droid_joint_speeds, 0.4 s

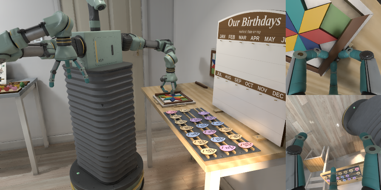R joints 99 80 -70 139 -118 137 100, 275 -353 258, 0 0 -100, 0 100 0, 142, tips 0 -82 147, 71 41 147, -71 41 147. L joints 61 75 -82 129 -137 95 -128, 327 356 21, -1 0 -100, -90 -43 1, 26, tips 0 22 132, 19 -11 132, -17 -9 132. Torso joints 312. Base. Camera 1110 -810 468, -63 71 -31, 75 66 -4

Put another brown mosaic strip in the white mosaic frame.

[0.00, 0.00, 0.00, 0.00, 0.00, 0.00, 0.00, 0.00, 0.000, 0.000, 0.000, 0.000, 0.000, 0.000, 0.000, 0.000, 0.000, 0.00, 0.00, 0.00, 0.00, 0.00, 0.00, 0.00, 0.75, 0.000, 0.014, 0.001, 0.017, -0.009, 0.003, -0.018, -0.009, 0.002, 0.000, 0.000, 0.000, 0.000]
